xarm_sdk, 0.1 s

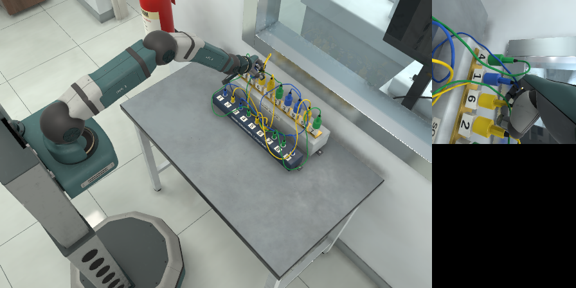R 836 -67 974, 46 -54 -71, 77 63 2, 1, tips 15 37 104, 18 61 107, 7 45 63. Base. Camera -70 -766 2125, 38 42 -82, 73 -68 -1
arm.set_servo_cartesian([836.0, -66.8, 974.3, 178.6, 45.1, 128.4])
arm.set_gripper_position(6)
arm.move_thumb(14.7, 37.2, 103.5)
arm.move_index(18.1, 61.2, 106.7)
arm.move_middle(6.5, 44.5, 63.0)
base.move(0.0, 0.0, 0.0)

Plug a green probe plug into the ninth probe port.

arm.set_servo_cartesian([837.9, -66.1, 974.7, 180.0, 45.0, 129.9])
arm.set_gripper_position(0)
arm.move_thumb(19.8, 53.1, 95.5)
arm.move_index(21.6, 44.1, 96.7)
arm.move_middle(6.5, 45.0, 64.0)
base.move(-0.1, 0.0, 0.0)
